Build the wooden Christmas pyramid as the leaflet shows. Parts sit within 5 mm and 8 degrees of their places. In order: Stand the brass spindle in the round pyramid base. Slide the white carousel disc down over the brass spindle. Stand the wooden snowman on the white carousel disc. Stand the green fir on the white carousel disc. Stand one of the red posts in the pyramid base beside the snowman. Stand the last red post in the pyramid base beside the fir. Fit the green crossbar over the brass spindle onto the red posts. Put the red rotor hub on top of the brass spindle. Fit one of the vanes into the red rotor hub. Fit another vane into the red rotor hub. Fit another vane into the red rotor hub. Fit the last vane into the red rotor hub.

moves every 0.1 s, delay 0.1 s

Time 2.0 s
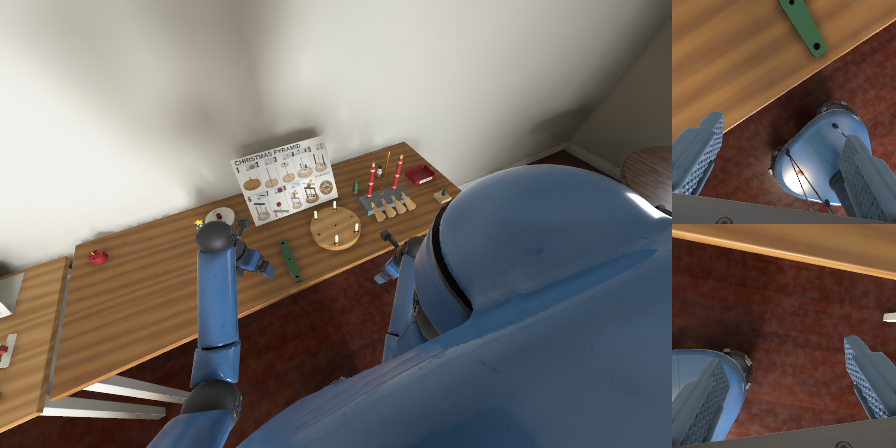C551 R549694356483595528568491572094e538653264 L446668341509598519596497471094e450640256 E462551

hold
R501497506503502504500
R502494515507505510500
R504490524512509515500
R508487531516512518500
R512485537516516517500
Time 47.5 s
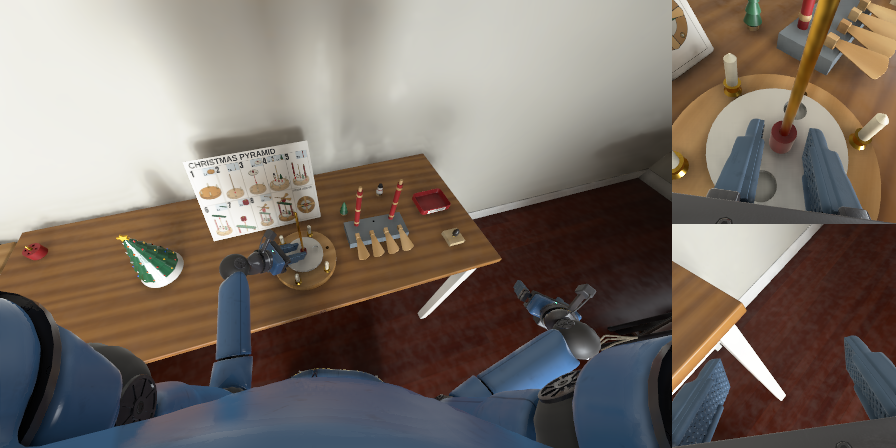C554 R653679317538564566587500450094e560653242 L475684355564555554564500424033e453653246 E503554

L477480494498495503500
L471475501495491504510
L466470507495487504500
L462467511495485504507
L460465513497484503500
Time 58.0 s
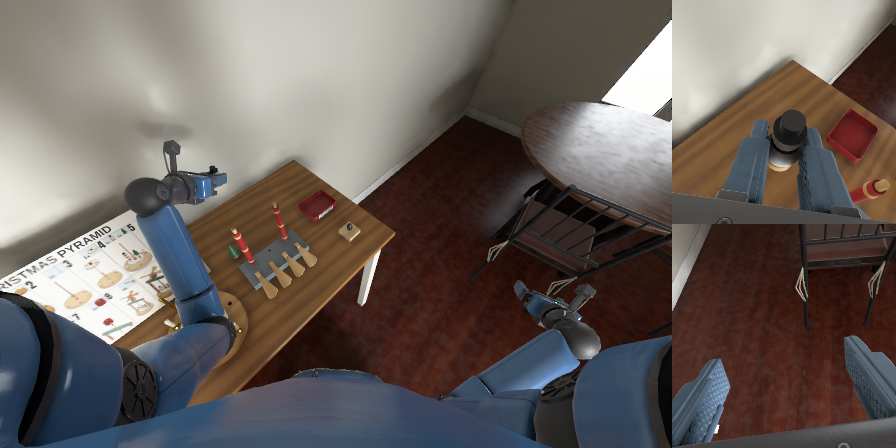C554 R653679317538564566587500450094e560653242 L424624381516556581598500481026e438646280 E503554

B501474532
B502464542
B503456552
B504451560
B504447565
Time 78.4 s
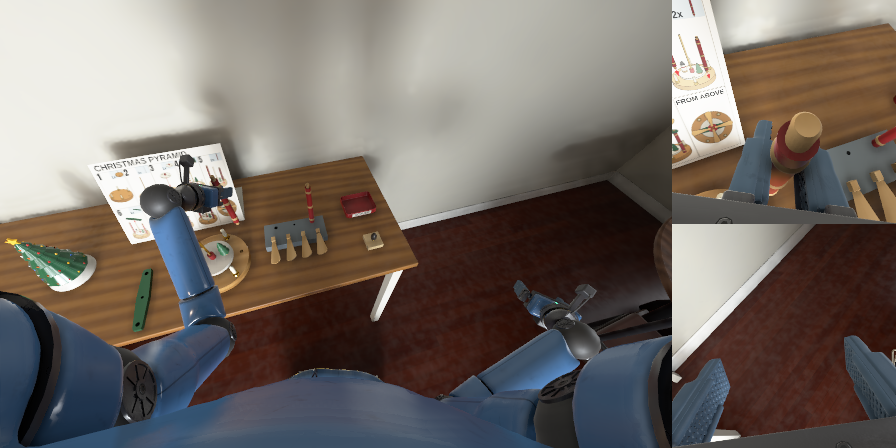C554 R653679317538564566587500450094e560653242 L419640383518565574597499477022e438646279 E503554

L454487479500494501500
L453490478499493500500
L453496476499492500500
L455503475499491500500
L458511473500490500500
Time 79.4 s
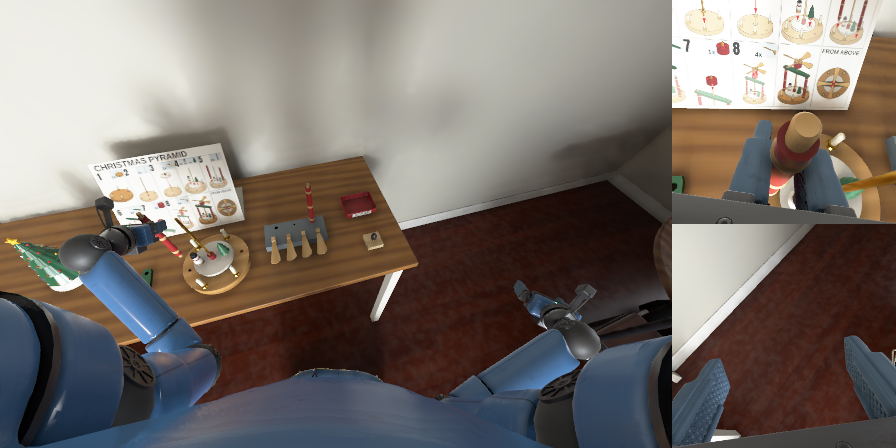C554 R653679317538564566587500450094e561653242 L378650355492565575599500511022e433649265 E503554

L506529488
L503521496
L501512500
hold
hold
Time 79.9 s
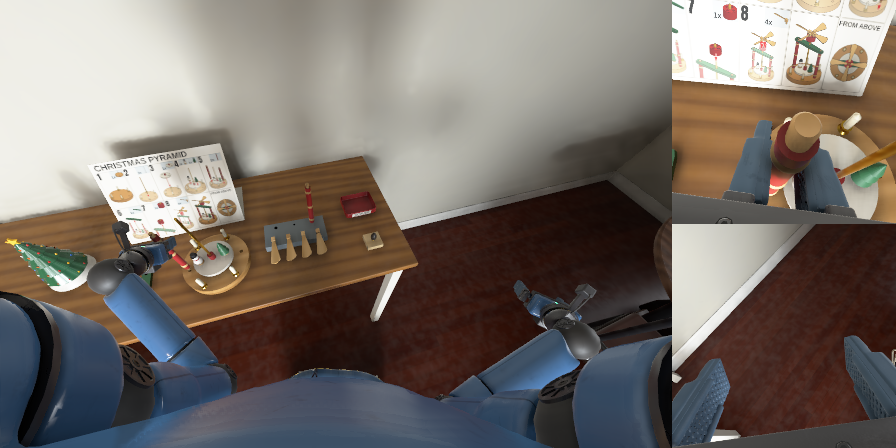C554 R653679317538564566587500450094e560653242 L379662350488564576599500517022e443652256 E503554

hold
hold
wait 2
L500499499
hold
hold
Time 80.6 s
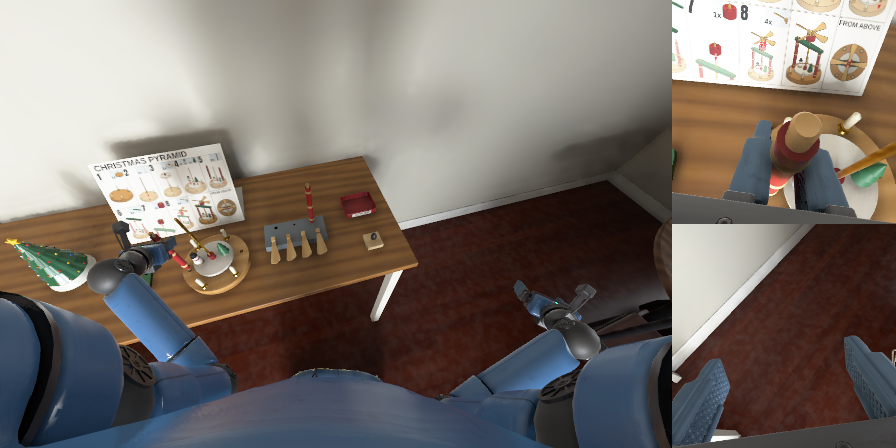C554 R653679317538564566587500450094e560653242 L379661350488564576599500516022e443652256 E503554

hold
L500500500
L500502500
L500503500
L500504499
L500505499
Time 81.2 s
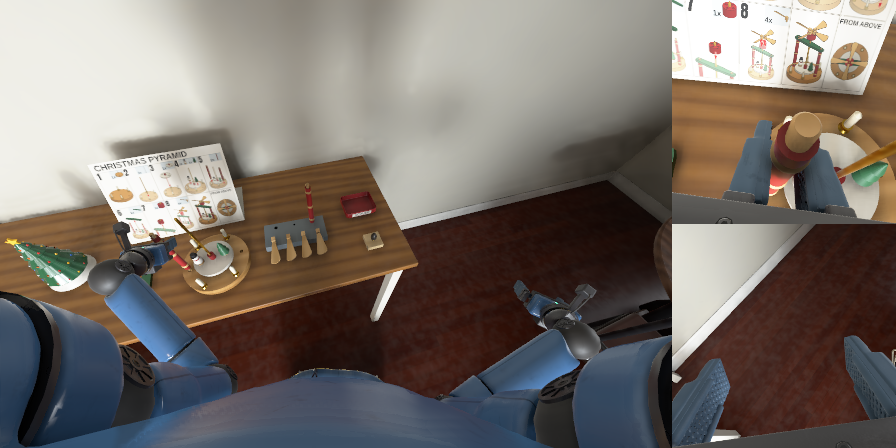C554 R653679317538564566587500450094e560653242 L379662350488564576599499516022e443652256 E503554

L500505500
L500505500
L500505500
L500505500
L500505500
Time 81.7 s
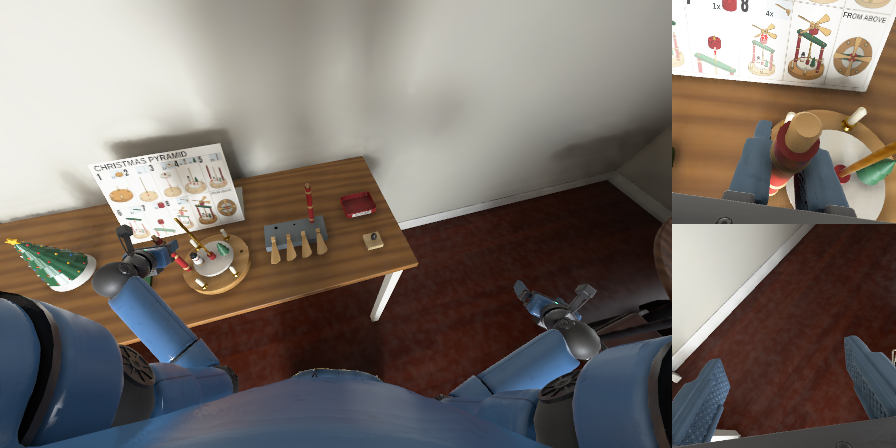C554 R653679317538564566587500450094e560653242 L379665350488564576599500516022e443652255 E503554

L501503500
L501501500
hold
hold
L500500500500500500512
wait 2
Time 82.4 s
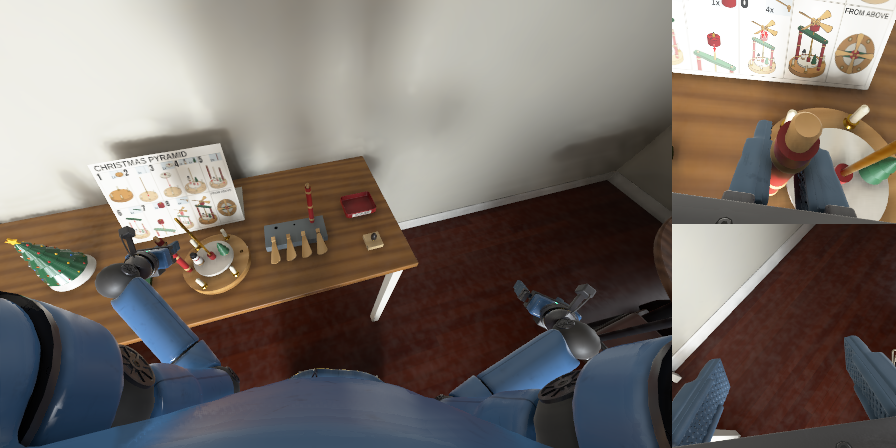C554 R653679317538564566587500450094e560653242 L379667350487564576599500516022e444652255 E503554

hold
hold
hold
hold
hold
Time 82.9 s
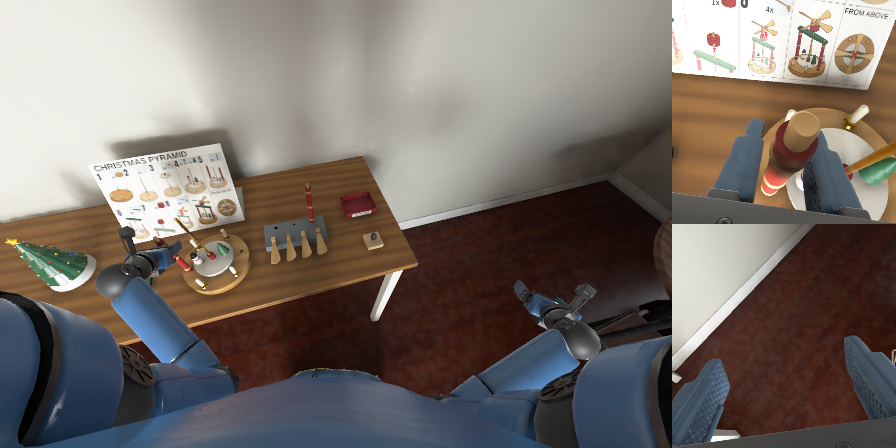C554 R653679317538564566587500450094e560653242 L379667350487564576599500516034e444652255 E503554

hold
hold
hold
hold
hold
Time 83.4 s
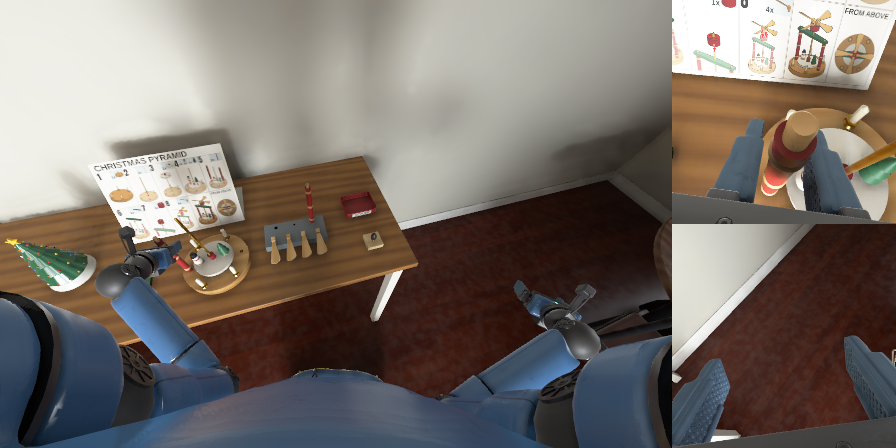C554 R653679317538564566587500450094e560653242 L379667350487564576599500516034e444652255 E503554

hold
L502491490
L504482480
L505479475
L510480475500501500503
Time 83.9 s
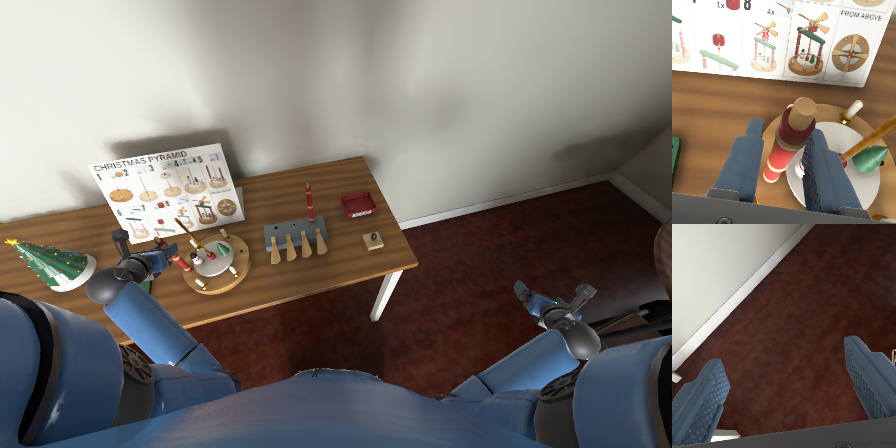C554 R653679317538564566587500450094e560653242 L381662344487564576599500517034e445652253 E503554

L524482480501505500500
L539486487501510500507
L548490500501513500500
L552494513501513499506
L552498521501513500500
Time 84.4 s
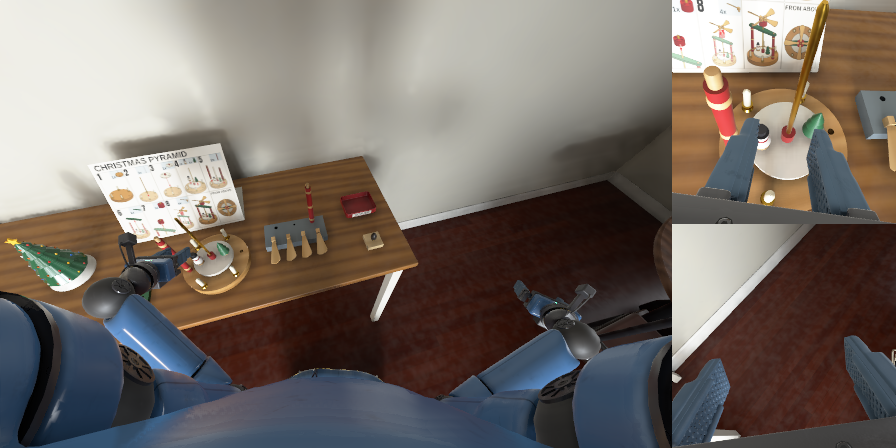C554 R653679317538564566587500450094e560653242 L399654339499563578600500502044e453653247 E503554

L550499525500513500500
L549499528500512499500
L548500530500511499504
L546501531500510500500
L546500532500510500500
